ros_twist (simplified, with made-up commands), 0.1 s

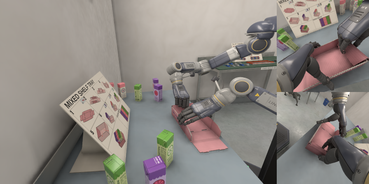R 536 -69 916, 0 -1 -100, -10 99 -1, 12, tips 15 32 124, 15 75 125, 6 44 75, -10 40 66, -21 39 59. L 521 50 921, 7 -34 -94, -100 -8 -4, 96, tips 17 32 111, 22 -123 113, 4 -123 114, -13 -128 107, -28 -118 91. Base. Camera 774 584 1293, 1 -93 -37, -100 2 -7

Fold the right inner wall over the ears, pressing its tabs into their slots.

right_twist: {linear: {x: -0.001, y: 0.000, z: -0.003}, angular: {x: 0.00, y: 0.00, z: 0.00}}
right_gripper: {position: 0.000}
right_thumb: {thumb_x: 0.020, thumb_y: 0.099, thumb_z: -0.067}
right_index: {index_x: 0.020, index_y: -0.090, index_z: -0.054}
right_middle: {middle_x: 0.000, middle_y: 0.000, middle_z: 0.000}
right_ring: {ring_x: 0.000, ring_y: 0.000, ring_z: 0.000}
right_little: {little_x: 0.000, little_y: 0.000, little_z: 0.000}
left_twist: {linear: {x: 0.000, y: 0.000, z: 0.000}, angular: {x: 0.00, y: 0.00, z: 0.00}}
left_gripper: {position: 0.096}
left_thumb: {thumb_x: -0.002, thumb_y: -0.021, thumb_z: 0.014}
left_index: {index_x: 0.000, index_y: 0.000, index_z: 0.000}
left_middle: {middle_x: 0.000, middle_y: 0.001, middle_z: 0.011}
left_ring: {ring_x: 0.000, ring_y: 0.000, ring_z: 0.000}
left_little: {little_x: 0.000, little_y: 0.000, little_z: 0.000}
cmd_vel: {linear: {x: 0.000, y: 0.000}, angular: {z: 0.00}}
